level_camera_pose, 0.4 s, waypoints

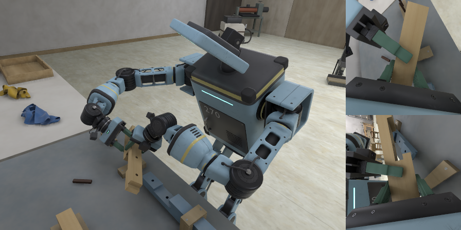R -147 600 775, 80 52 -29, -57 82 -9, 60. L -136 598 748, -58 77 26, 81 57 11, 44. Base. Camera 742, 2 50 87, 100 -4 0
R463650444580552471443582491060 L466650437442577526581557511044 B500500500

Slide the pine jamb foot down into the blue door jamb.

R463650444580553471443582491077 L466649437442577526581557511034
